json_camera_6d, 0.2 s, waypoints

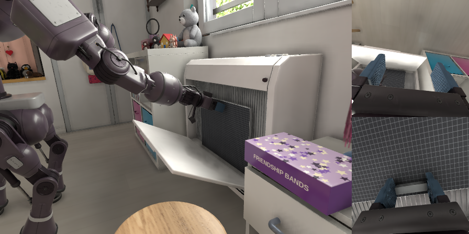R 196 -50 994, 86 25 43, -38 -24 89, 59. L -353 -218 902, 7 96 27, -37 -23 90, 94. Camera 707, -6 -96 -27
{"right": {"position": [0.196, -0.050, 0.994], "rotation": [-0.332, 0.937, 0.110, -0.379, -0.239, 0.894], "gripper": 0.059}, "left": {"position": [-0.353, -0.218, 0.902], "rotation": [-0.925, 0.161, -0.345, -0.375, -0.227, 0.899], "gripper": 0.094}}

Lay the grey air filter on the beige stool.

{"right": {"position": [0.187, -0.056, 0.988], "rotation": [-0.331, 0.937, 0.109, -0.379, -0.238, 0.894], "gripper": 0.049}, "left": {"position": [-0.353, -0.218, 0.902], "rotation": [-0.925, 0.161, -0.345, -0.375, -0.227, 0.899], "gripper": 0.094}}
